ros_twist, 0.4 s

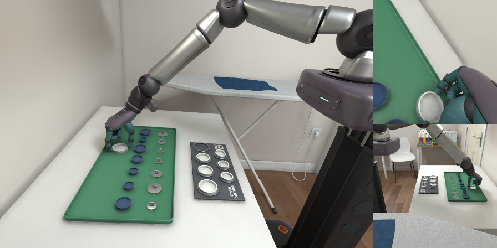R 705 -49 19, 0 1 -100, 84 54 0, 30, tips 15 16 124, 15 78 126, 6 44 69, -10 40 61, -21 40 55. Camera 492 576 433, -2 -90 -44, -100 -2 8

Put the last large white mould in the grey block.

twist: {linear: {x: -0.085, y: -0.016, z: 0.075}, angular: {x: 0.01, y: 0.01, z: 0.00}}
gripper: {position: 0.015}
thumb: {thumb_x: 0.000, thumb_y: 0.000, thumb_z: 0.000}
index: {index_x: 0.000, index_y: 0.000, index_z: 0.000}
middle: {middle_x: 0.000, middle_y: 0.000, middle_z: -0.008}
ring: {ring_x: 0.000, ring_y: 0.001, ring_z: -0.007}
little: {little_x: -0.002, little_y: 0.000, little_z: -0.005}
